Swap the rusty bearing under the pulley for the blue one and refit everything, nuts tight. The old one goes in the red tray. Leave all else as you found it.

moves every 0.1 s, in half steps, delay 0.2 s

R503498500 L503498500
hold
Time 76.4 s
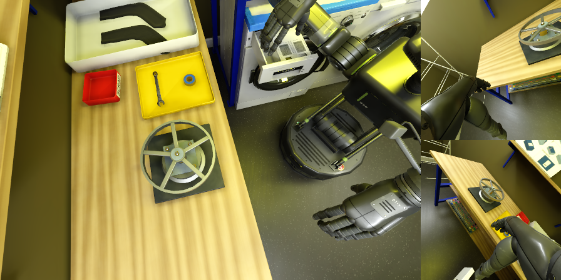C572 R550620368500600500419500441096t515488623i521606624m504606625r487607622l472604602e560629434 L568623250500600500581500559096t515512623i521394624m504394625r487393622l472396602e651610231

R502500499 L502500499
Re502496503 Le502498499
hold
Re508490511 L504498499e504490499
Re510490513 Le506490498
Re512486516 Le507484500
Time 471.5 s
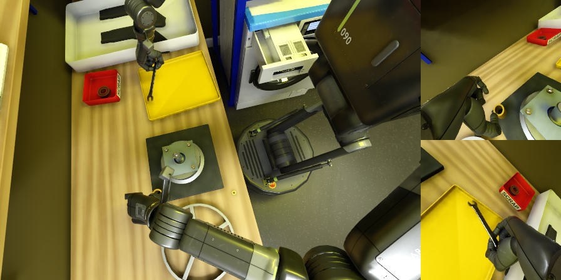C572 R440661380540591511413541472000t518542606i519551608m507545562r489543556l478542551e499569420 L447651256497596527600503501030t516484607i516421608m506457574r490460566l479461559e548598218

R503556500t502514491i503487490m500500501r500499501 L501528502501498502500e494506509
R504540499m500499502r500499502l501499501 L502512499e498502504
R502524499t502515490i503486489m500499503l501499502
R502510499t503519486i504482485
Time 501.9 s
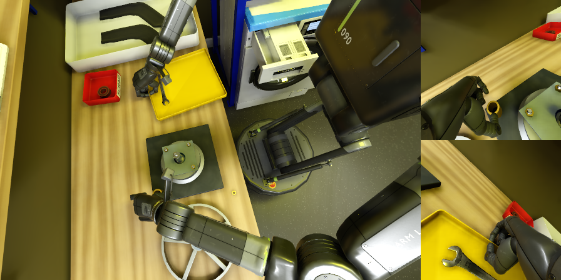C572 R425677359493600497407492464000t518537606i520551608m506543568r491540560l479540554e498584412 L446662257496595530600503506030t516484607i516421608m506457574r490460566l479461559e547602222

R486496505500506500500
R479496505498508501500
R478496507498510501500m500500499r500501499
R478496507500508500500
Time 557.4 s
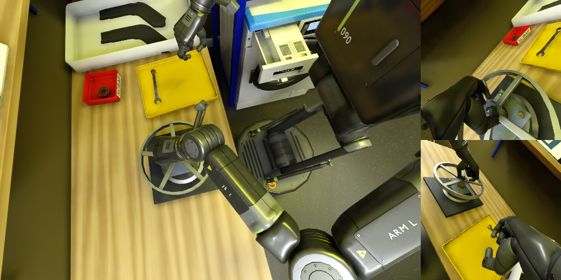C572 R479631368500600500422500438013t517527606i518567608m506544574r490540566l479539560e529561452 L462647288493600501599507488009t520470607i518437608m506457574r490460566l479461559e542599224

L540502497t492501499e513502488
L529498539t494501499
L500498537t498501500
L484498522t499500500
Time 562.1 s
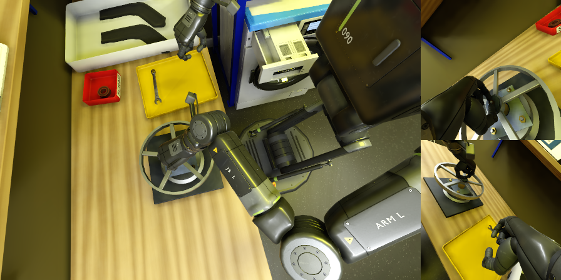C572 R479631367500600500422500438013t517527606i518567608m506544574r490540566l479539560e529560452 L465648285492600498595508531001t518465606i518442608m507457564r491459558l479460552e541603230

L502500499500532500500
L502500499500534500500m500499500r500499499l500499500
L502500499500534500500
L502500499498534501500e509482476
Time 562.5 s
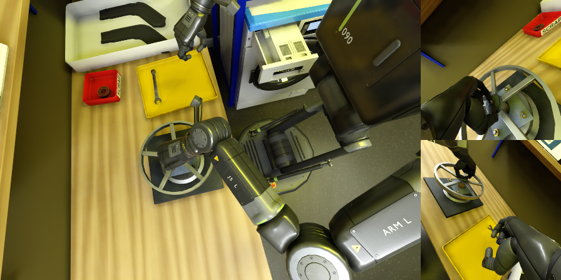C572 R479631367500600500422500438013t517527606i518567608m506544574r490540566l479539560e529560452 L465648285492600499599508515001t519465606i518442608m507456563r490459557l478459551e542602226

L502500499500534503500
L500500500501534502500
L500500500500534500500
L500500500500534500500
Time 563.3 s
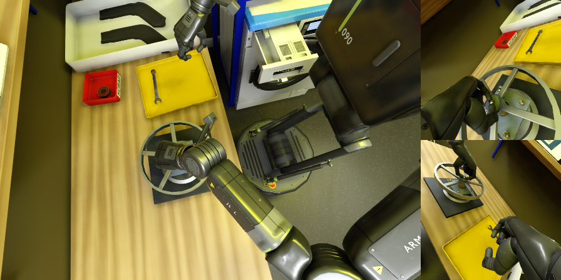C572 R479631367500600500422500438013t517527606i518567608m506544574r490540566l479539560e529561452 L465648285493600502595508468002t519465606i518442608m507455563r490458556l478458551e545596219

hold
hold
hold
Lt500488494i502512493
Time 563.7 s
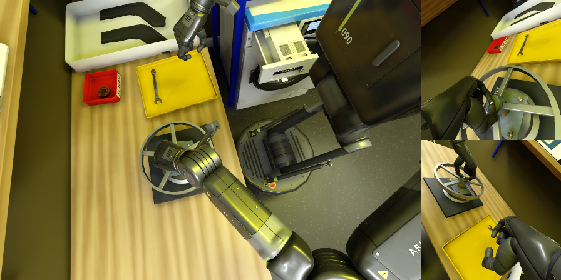C572 R479631367500600500422500438013t517527606i518567608m506544574r490540566l479539560e529561452 L464648285493600504590508456002t519465606i518442608m507455563r490458556l478458551e546594217

Lt500499500i500501500
Lt500501500i500499500
Lt500502500i500498500
Lt500503500i500498500
Lt500504501i500497500
Lt500504501i499496500
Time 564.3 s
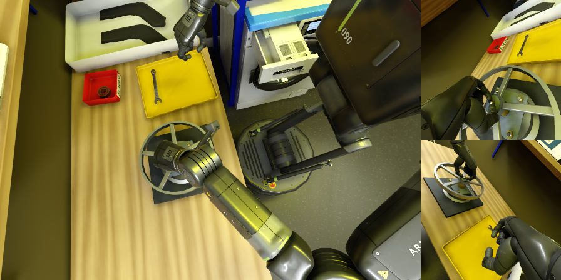C572 R479631367500600500422500438013t517527606i518567608m506544574r490540566l479539560e529561452 L464648285493600504590508456003t519466606i518441609m507455563r490458556l478458551e546594217

Lt500504501i499497500
Lt500504500i500499500
hold
Li500501500
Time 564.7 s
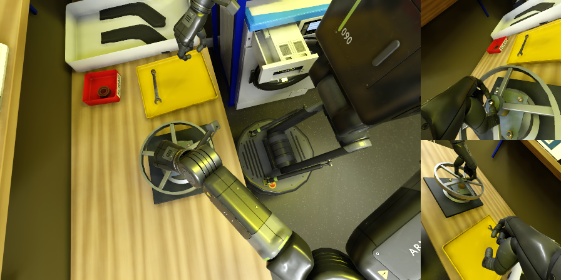C572 R479631367500600500422500438013t517527606i518567608m506544574r490540566l479539560e529561452 L464648285493600504590508456010t519470606i517436609m507455563r490458556l478458551e546594218

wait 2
Lt500500501
hold
L503500500500502500500
hold
L501500502
Lt501500501
hold
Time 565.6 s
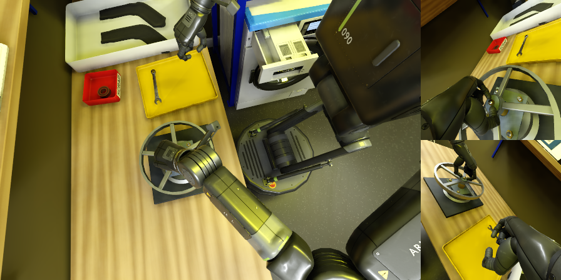C572 R479631367500600500422500438013t517527606i518567608m506544574r490540566l479539560e529561452 L465648285493600504589508456010t518471606i518437609m507455563r490458556l478458551e546594218

hold
L503488500t500507502i500493499m500501505r500500503l500502504
L503472500t499513501i499488499m500501506r500501504l500501503
L504452495500498500500t497517503i498485501m500500506r500502507l501502505e497472490
L510440487500496500500t497509500m500500506l500500503
L521442477499492498500t498503500m500501505r500501505l500500503
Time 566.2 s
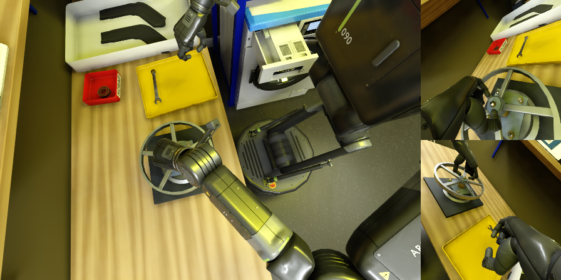C572 R479631367500600500422500438013t517527606i518567608m506544574r490540566l479539560e529561452 L465645286493600504589508456024t518480608i517428608m507456568r490459560l478460554e545593217

L529450466499488498500t499499499r500500502l500500502
L539462456500484497500r500500502
L547468445500482497500l501500501
L557470436499478496500l501500501
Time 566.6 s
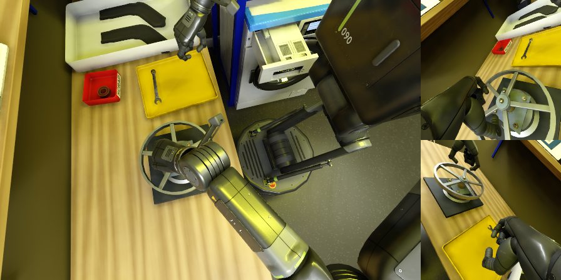C572 R479631367500600500422500438013t517527606i518567608m506544574r490540566l479539560e529560452 L469634281494600503592507461033t516486608i516421609m507457574r490460565l478460558e547587213

L564468428499474496500
L568466424499472496500m500500501
L570468423499474496500e575466454
L569466422499474496500
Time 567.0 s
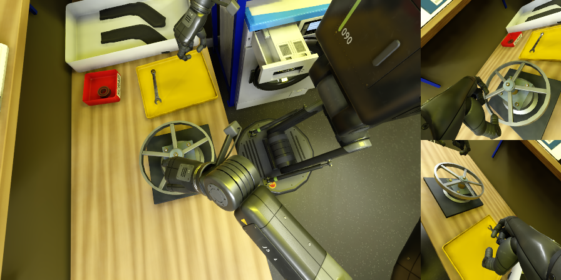C572 R479631367500600500422500438013t517527606i518567608m506544574r490540566l479539560e529560452 L480628268495600502597505477032t516486608i516421609m507457574r490460566l479460559e558584204

L567468423499474496500
L560470430498476494500
L554474438499478496500
L541480455499484496500
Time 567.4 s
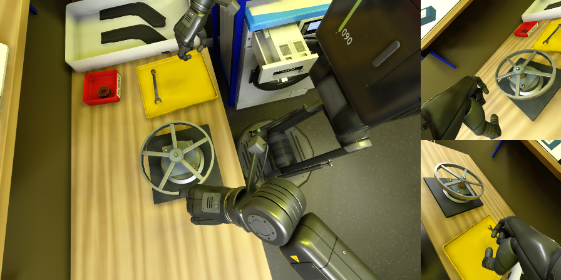C572 R479631367500600500422500438013t517527606i518567608m506544574r490540566l479539560e529561452 L492623254497600501600503493032t516486608i516421609m507457574r490460566l479460559e574578196

L529486469499488498500
L514492485499494498500
hold
hold
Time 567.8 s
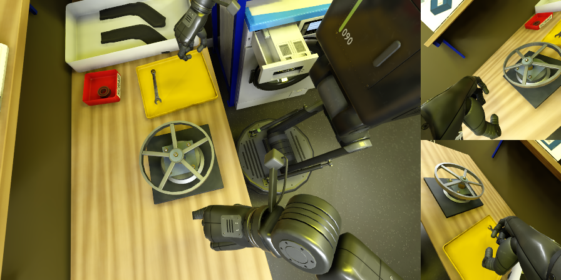C572 R479631367500600500422500438013t517527606i518567608m506544574r490540566l479539560e529561452 L501618244499600500600501506032t516486608i516421609m507457574r490460566l479460559e585574193

hold
hold
hold
hold
L498498501
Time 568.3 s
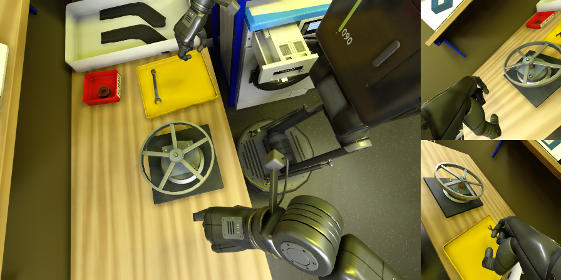C572 R479631367500600500422500438013t517527606i518567608m506544574r490540566l479539560e529561452 L501618243500600500600500506032t516486608i516421609m507457574r490460566l479460559e586573193

hold
hold
hold
hold
hold
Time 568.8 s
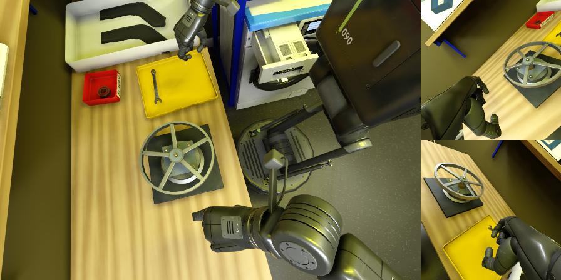C572 R479631367500600500422500438013t517527606i518567608m506544574r490540566l479539560e529561452 L501618244500600500600500506032t516486608i516421609m507457574r490460566l479460559e585574193

hold
hold
hold
hold
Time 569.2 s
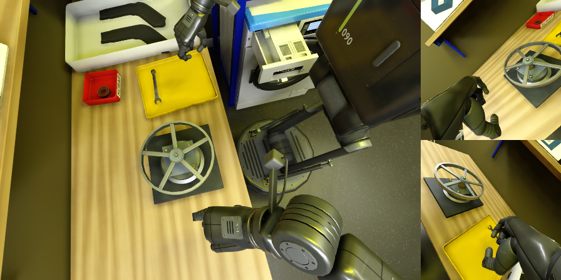C572 R479631367500600500422500438013t517527606i518567608m506544574r490540566l479539560e529561452 L501618244500600500600500506032t516486608i516421609m507457574r490460566l479460559e585574193

hold
hold
hold
hold
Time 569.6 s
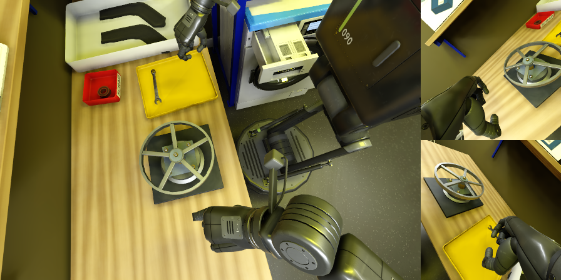C572 R479631367500600500422500438013t517527606i518567608m506544574r490540566l479539560e529561452 L501618244500600500600500506032t516486608i516421609m507457574r490460566l479460559e585574193

done
